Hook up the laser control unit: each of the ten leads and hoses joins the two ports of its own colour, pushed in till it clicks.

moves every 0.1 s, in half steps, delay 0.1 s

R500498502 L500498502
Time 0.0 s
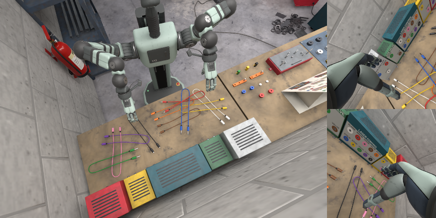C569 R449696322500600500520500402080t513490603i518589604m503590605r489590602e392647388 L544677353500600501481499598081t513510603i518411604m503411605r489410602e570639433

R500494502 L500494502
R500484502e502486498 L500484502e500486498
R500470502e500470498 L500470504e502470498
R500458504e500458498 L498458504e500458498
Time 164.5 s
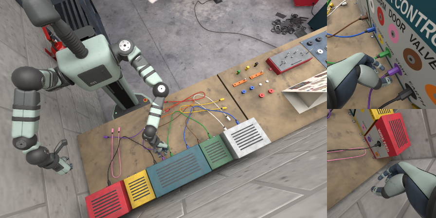C569 R369694258465589528544543421012t512522604i513556605m505537563r492534556e374610327 L482754271487572432417455468013t513478604i512442606m505464562r492467556e486687351

L493438546504538488500
L487434556504552482500i500501500
L484442568502562480500e560454564
L480458576501566478500e560468578
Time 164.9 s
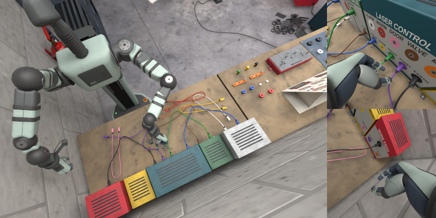C569 R369694257465589529544543421012t512522604i513556605m505537563r492534556e374611327 L479741283473576441406465499012t513478604i512443606m505464562r492467556e499679362

L478478579499568478500
L480496578497568478500
L480514578494568480500
L480528576492570480500
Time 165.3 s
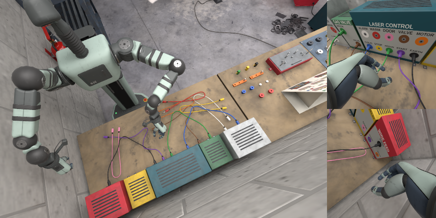C569 R369694258465589528544543421012t512522604i513556605m505537563r492534556e374611326 L475740300459581457413481546012t513478604i512443606m505464562r492467556e510677384

L482540570490568482500
L484548562486566484500
L487556550484562486500
L491560542484556486500
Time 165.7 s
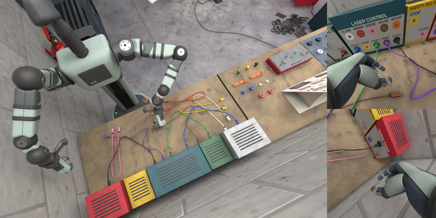C569 R370694258465589528544543421012t512522604i513556605m505537563r492534556e374611326 L471750314452583472444496583012t513478604i512443606m505464562r492467556e512680404

L493558532486544490500
L493550522490530494500e494526508
L494536512496516498500
L496522506498508500500
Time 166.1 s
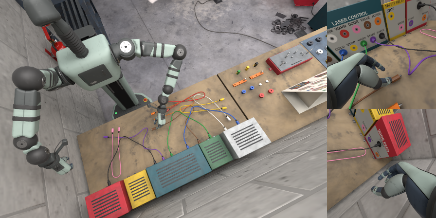C569 R370694258465589528544543421012t512522604i513556605m505537563r492534556e374611326 L470761319451584478465505594012t513478604i512443606m505464562r492467556e511685408

L496508502
hold
hold
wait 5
L496506498
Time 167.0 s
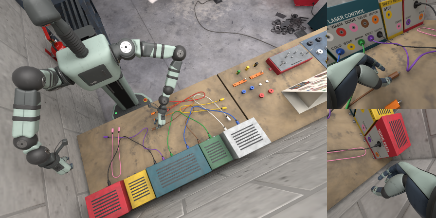C569 R370694258465589528544543421012t512522604i513556605m505537563r492534556e374611326 L470762319450584478467505594012t513478604i512443606m505464562r492467556e511685407

L494514494500500502500
L490524492500502506500
L490530492500504506500
L490530492498504504500
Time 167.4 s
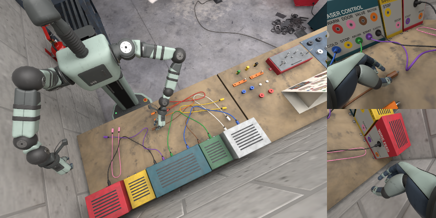C569 R370694258465589528544543421012t512522604i513556605m505537563r492534556e374611326 L469767318447582479468504595012t513478604i512443606m505464562r492467556e510688404

L490526496
L492518498500500502500
L494510500t500499500i501504500
L496506500t500495500i501507500
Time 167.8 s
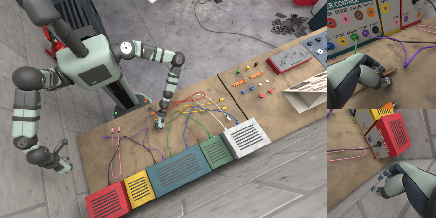C569 R370694258465589528544543421012t512522604i513556605m505537563r492534556e374611326 L468771317445581479469504595012t513478604i513444606m505464562r492467556e509691401

hold
L496506502i501507500
L498506500t498495500i500507500
L498500500t498495499i500506498
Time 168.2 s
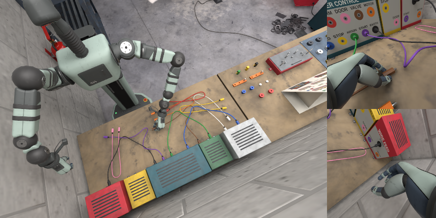C569 R370694258465589528544543421012t512522604i513556605m505537563r492534556e374611326 L468772317445581479469504595006t515476605i513450607m505464562r492467556e509691401

L496490502t499484495i502515493m500500498r500500498
L496474502t501474489i505524487m500500497
L498460502t502479492i504520491r500500497
L500464502t501488496i502512496m500500497
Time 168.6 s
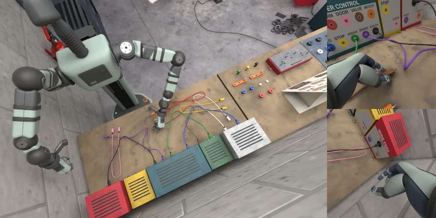C569 R370694258465589529544543421012t512522604i513556605m505537563r492534556e374611326 L467767317446581479469504595004t513474604i513451605m505463560r492466554e510689402

L498474502i502512495m500500497r500500498
L498486502r500500498
Lm500500497r500500498
hold
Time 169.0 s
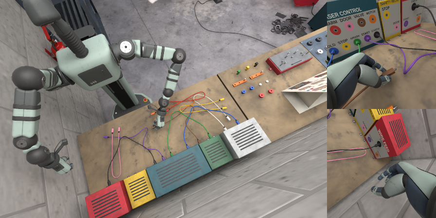C569 R370694258465589528544543421012t512522604i513556605m505537563r492534556e374611326 L467764317446581479469504595005t513474604i513451605m505463557r492466551e511687404

Lm500500498r500500498
L496498500m500500498r500500498
L484494500
L468490497
L446482493t502487496i502512496m500499499r500499499
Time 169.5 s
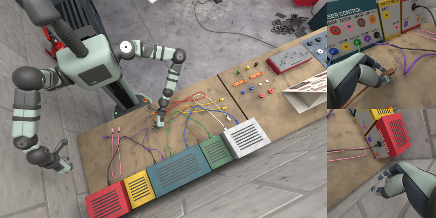C569 R370694258465589528544543421012t512522604i513556605m505537563r492534556e374611326 L466763316445581479469504595005t513474604i513451605m505463554r492466549e510687403

L428472484e495514472
L421458472502496500500
L423448460504490502500
L441444449510478504500r500499499
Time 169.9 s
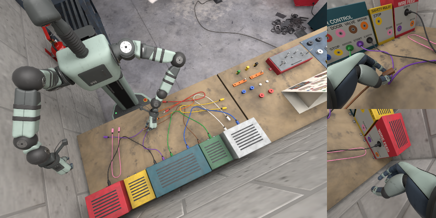C569 R370694258465589528544543421012t512522604i513556605m505537563r492534556e374611326 L451756311446581478467503594005t514474604i513451605m505462553r492465548e509689394

L461446445516466508500
L483452448520454512500t501486496i502514495e478482413
L499458450522444515500t502485495i503514494r499499499e470478407
L515462452522438519500t502482494i503518493e464472409
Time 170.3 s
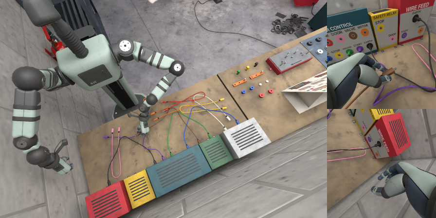C569 R369694258465589528544543421012t512522604i513556605m505537563r492534556e374611326 L444746299446580473442488581005t514474604i513451606m505462553r492465547e505685375

L523464451521434523500t502479492i504520491e462474415
L533470451521432527500t503477490i504522489
L541476453517432530500t503474489i505525488
L549480455513432532500t502477491i504522489m500500499e473464459
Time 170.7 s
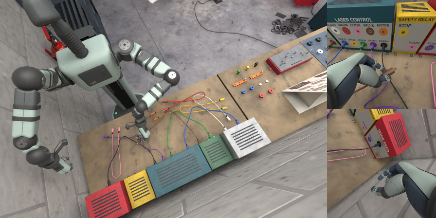C569 R369694258465589528544543421012t512522604i513556605m505537563r492534556e374611327 L450739288449576459416466542004t514473604i513451605m505462553r491464547e497680360

L555486457509434532500t503475489i505525487e481456470
L563492460505434532500t503474488i505526486
L565498464501436530500
L565506470499444526500
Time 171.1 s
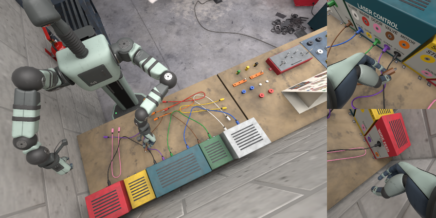C569 R369694258465589528544543421012t512522604i513556605m505537563r492534556e374611327 L463736277457567439417444497004t514473604i514451605m506462552r491464547e495674356

L561510473497456522500t503476489i505524487
L555512479496466516500t502484494i503517493
L544510485496478510500t502489497i502512496
L532508491498486506500
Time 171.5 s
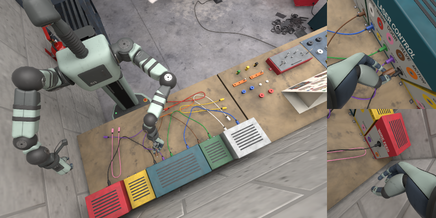C569 R369694258465589528544543421012t512522604i513556605m505537563r492534556e374611327 L477738271469560426431432474004t514474604i515451606m506462552r491464547e495676357

L520504496i500513495
L508500500500498502500t502488496i501513495
L502498502500498500500
hold
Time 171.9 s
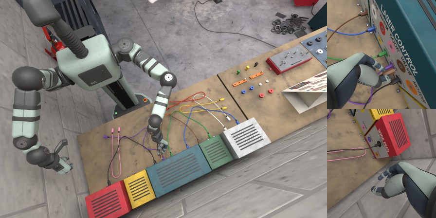C569 R369694258465589528544543421012t512522604i513556605m505537563r492534556e374611327 L481739270471559425434430472005t514474604i514451606m506462552r491464547e495676357

hold
L500500496
L500500492
L502500492
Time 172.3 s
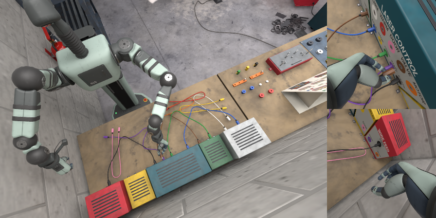C569 R369694258465589528544543421012t512522604i513556605m505537563r492534556e374611327 L481740269471559424434431471005t514474604i513451606m506462552r491464547e495676356

L502500492
L502500492
L502498494
L502498496
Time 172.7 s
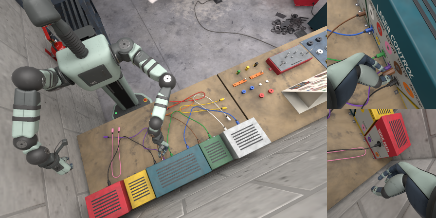C569 R369694258465589528544543421012t512522604i513556605m505537563r492534556e374611327 L482740267471559425434431471005t514474604i513451606m506462552r491464547e494676355

L500496496
L502496494
L502496492t503485495i502515494
L502494490t504482494i503517493
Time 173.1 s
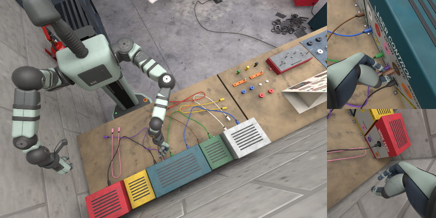C569 R369694258465589528544543421012t512522604i513556605m505537563r492534556e374611327 L483740267471559425434431471005t513474604i513451606m506462552r491464547e493676354

L502494486t505480493i504520491
L502494488t505477491i504523489
Lt505475489i505525487
Lt506474488i506526486
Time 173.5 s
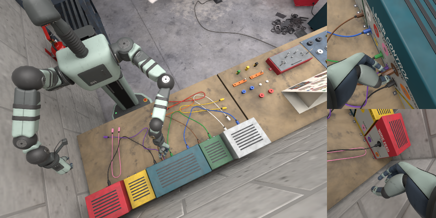C569 R369694258465589528544543421012t512522604i513556605m505537563r492534556e374611326 L483739266471560425434431471004t513473604i513451606m506462552r491464547e492676354

Lt506475489i505527486
hold
Lt507472486i507530483
L502494488t507468483i508533480
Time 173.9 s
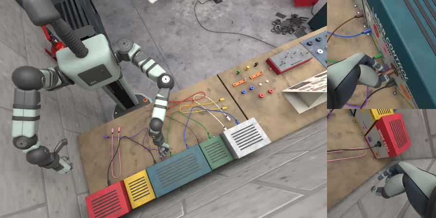C569 R369694258465589528544543421012t512522604i513556605m505537563r492534556e374611326 L483739266471560425434431471003t513472604i513450605m506462552r491464547e492676354

L504492482i508534479
L505490478
L505490476t505468483i508534478
hold
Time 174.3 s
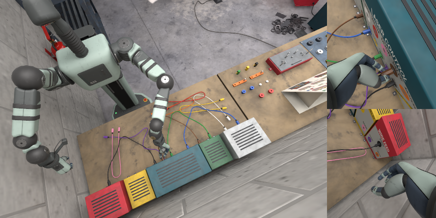C569 R369694258465589528544542421012t512522604i513556605m505537563r492534556e374611326 L483739264471560425434431471003t512472603i513450606m506462552r491464547e491675352

hold
hold
hold
hold
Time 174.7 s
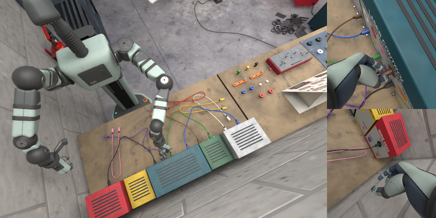C569 R369694258465589528544543421012t512522604i513556605m505537563r492534556e374611326 L484739264471560425434431470003t510471603i513450606m506462552r491464547e491675352

R500504504502494494500 Lt506475489i506528486
R504510510502486488500 Lt502491498i502510497
R509524522505476478500 L498494492t500501500i500499500
R517538536509468470500 L498496494498500500500
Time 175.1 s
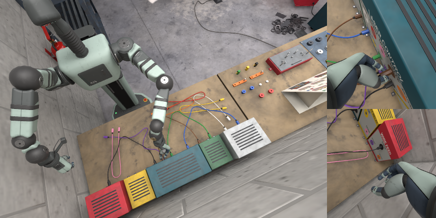C569 R371697261470591527556540427012t512522604i513556605m505537563r492534556e370610325 L484739263471559425434431471004t509472603i513448606m506462552r491464547e491675352

R527554553511462466500 L498500500t501501500
R532566569511458464500 L496498508t501501500i500501500
R538576579513460466500 L498492516t501503500i500499499
R540580579515464470500 L501486522500502498500t501506500i500496499m500501502r500501502
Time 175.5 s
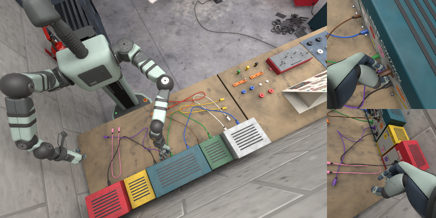C569 R378711273485595529583528451012t512522604i513556605m505537563r492534556e364612318 L484738264471559425434431471007t510473603i513446606m506462552r491464547e492675353

R540582577515468474500 L505474534502506496500t502505501i500496499m500501503r501502505
R538582573515470476500 L505464548502512494500t502503501m500501507r501502506
R538586571515468476500 L502454564502524490500i500499500m500500507r501502505e541482549
R538588571517468476500 L504448580502536484500i500501500m500500506r500500504
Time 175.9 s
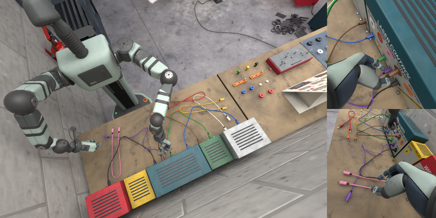C569 R387730290494593537596515476012t512522604i513556605m505537563r492534556e363624305 L484731274467562429428435477013t512478604i513442605m506464558r492466552e499671361

R534588567519470478500 L506450590503548476500m500500502r500500503e548464575
R532590561518470480500 L508454600503558472500m500500502e546458587
R527586551516472482500 L507460602501562470500e542474601
R523580543516476484500 L511464604497564472500
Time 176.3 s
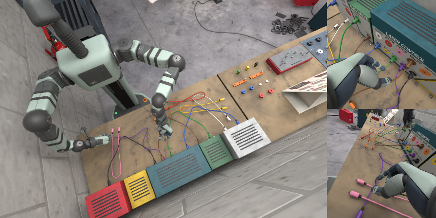C569 R395749303498587549600503500012t512522604i513556605m505537563r492534556e364646294 L486722295454570446413451509012t512478604i513443605m506464561r492466555e509664381

R517568532512482488500 L515464604493564472500
R509554522506488492500 L515468604489564472500
R504534512502494496500 L516472596485564474500
R500520508 L516476590483566476500
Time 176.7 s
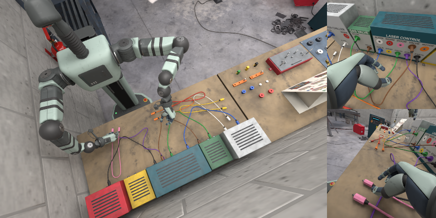C569 R398761308498584555599496510012t512522604i513556605m505537563r492534556e365661291 L489715317448577463420471553012t512478604i513443605m506464562r492466555e513665411

R500508504 L514480576481566478500
R498502500 L510486562478564481500
L509490546480556484500e476504565
L505492532482548488500
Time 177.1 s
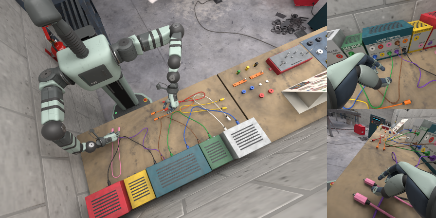C569 R398762309498584555599496510012t512522604i513556605m505537563r492534556e365663291 L492712332445580476450492586012t512478604i513443605m506464562r492466555e507668433

R498500500 L502496518486536492500
L500498510490522496500
L500498504496510498500
hold
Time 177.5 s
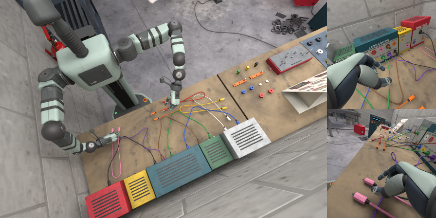C569 R398762308498584555599496510012t512522604i513556605m505537563r492534556e365663291 L492712334444581480467501594012t512478604i513443605m506464562r492466555e506668436

hold
R500504504
R504510510500498498500
R508518514498498498500
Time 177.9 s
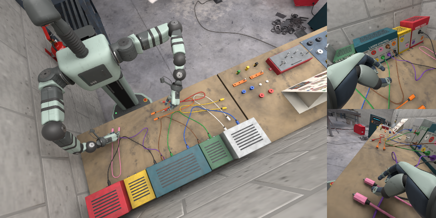C569 R399763309498584555599495510012t512522604i513556605m505537563r492534556e365664291 L492712334445581480467500594012t512478604i513443605m506464562r492466555e506668436

R508524516498498500500
R506526514
R502524512
R500516508
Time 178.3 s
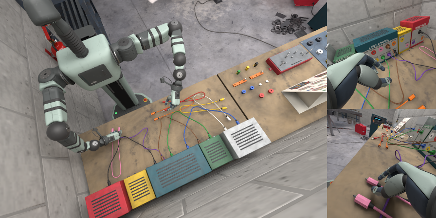C569 R400769312498584554599496511012t512522604i513556605m505537563r492534556e367668291 L493712334445581480467500594012t512478604i513443605m506464562r492466555e506668436

R498508506498500500500
R498504502 L496498502
hold
hold
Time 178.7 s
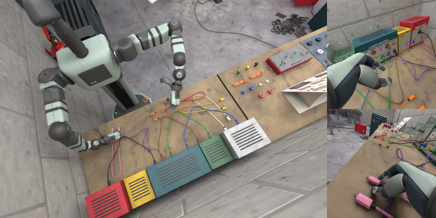C569 R401770313498584553599496511012t512522604i513556605m505537563r492534556e367669291 L492712334445581480467500594012t512478604i513443605m506464562r492466555e506668436

hold
R498498500
R500498498t500502500i500499500
R500498500t500505500i500496500
R498498502
R498498504t500504500i500496500
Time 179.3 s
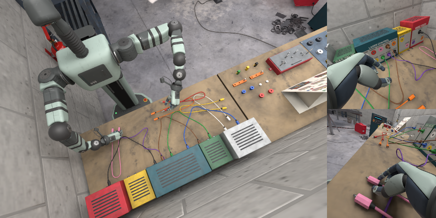C569 R401770312498584554599496511007t512525604i513554605m505537563r492534556e367669291 L492712334445581480467500594012t512478604i513443605m506464562r492466555e506668436

R498498504t500504500i500496500
R498492504t500502500i500495500
R496484502t501509497i501491497m500500499r500500499
R498472500t502519492i503482492m500500497r500500497
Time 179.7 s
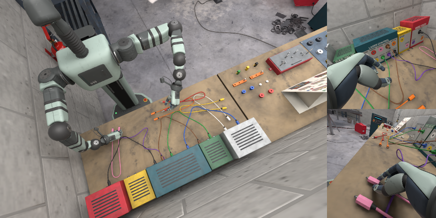C569 R401769313498585553599496511005t512527605i513551606m505537563r492534556e368667292 L492712334445581480467500594012t512478604i513443605m506464562r492466555e506668436

R498466500t503528487i505475487
R498468500t503526488m500500497
R498478502i505475488m500500497r500500498
R498488502r500500498
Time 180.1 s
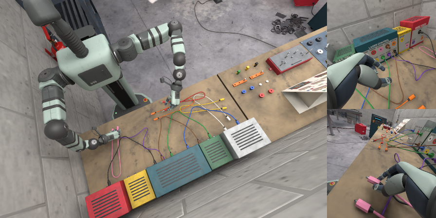C569 R401763313497585553599496511003t512529604i513551605m505537559r492534553e368662292 L492712334445581480467500594012t512478604i513443605m506464562r492466555e506668436

Rm500500497r500500498
hold
Rm500500497r500500498
R498498500
R500486496
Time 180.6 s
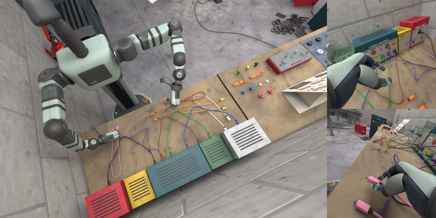C569 R401762313497584554599496511002t512529604i513551605m505537555r492534550e368661292 L492712334445581480467500594012t512478604i513443605m506464562r492466555e506668436

R504472490m500500498r500501498
R511454476
R519440462
R527436447500508500500
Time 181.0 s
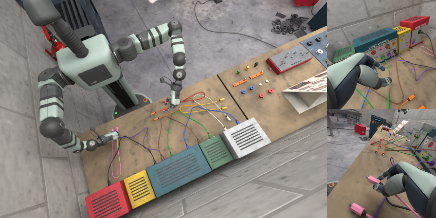C569 R403753308497585553599496511002t512529604i513551605m505537553r492535548e367654293 L492712334445581480467500594012t512478604i513443605m506464562r492466555e506668436

R534442437500520504500t504525489r500501499
R532454435502534508500
R530468439504548512500e492472506
R525478445506560516500e500470510
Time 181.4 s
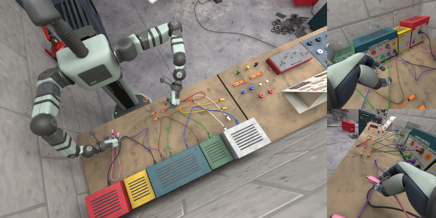C569 R411743294505584554599502487003t513529604i513551605m505537553r492536547e365646294 L492712334445581480467500594012t512478604i513443605m506464562r492466555e506668436

R521486453508566518500
R519490454510572518500
R519494456510572516500
R517498456514572514500
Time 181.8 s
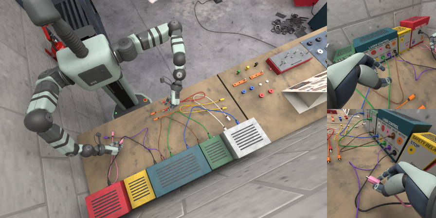C569 R417741283522582553578517440003t513529604i513551605m505537553r492536547e365639297 L492712334445581480467500594012t512478604i513443605m506464562r492466555e506668436

R517500456516572512500
R519502456518572510500
R519502458518572508500
R517506460520570506500
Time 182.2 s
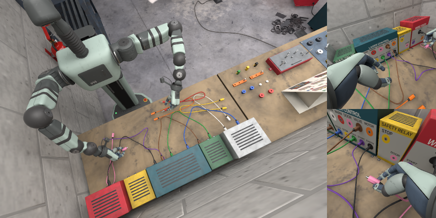C569 R422741273542578545535532412003t513529604i513551605m505537553r492536547e368636300 L492712334445581480467500594012t512478604i513443605m506464562r492466555e506668436

R517508460520572504500
R517512462520572500500
R517514464520572496500
R515516464520574494500
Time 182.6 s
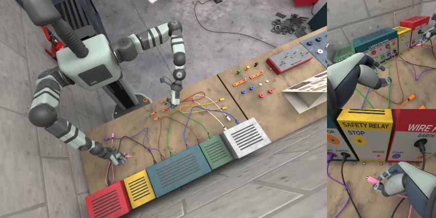C569 R427743264562573529487546412003t513529604i513551605m505537553r492536547e372638300 L492712334445581480467500594012t512478604i513443605m506464562r492466555e506668436

R513520466520574492500
R513522472518572490500
R513526474516570488500
R513530476514568486500
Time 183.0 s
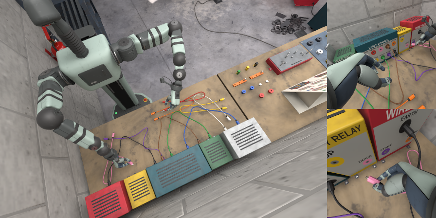C569 R431748257575566501449559438003t513529604i513551605m505537553r492536547e375645299 L492712334445581480467500594012t512478604i513443605m506464562r492466555e506668436

R511534478512562486500
R508536482510554488500
R506532484506542490500
R504524488502526494500
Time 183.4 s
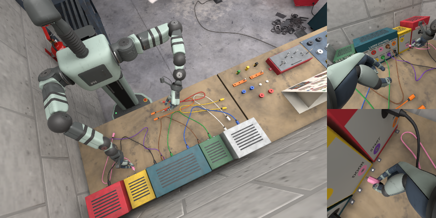C569 R434756251576560475435568467003t513529604i513551605m505537553r492536547e378656298 L492712334445581480467500594012t512478604i513443605m506464562r492466555e506668436

R502516494500514496500
R500506498500506498500
hold
hold
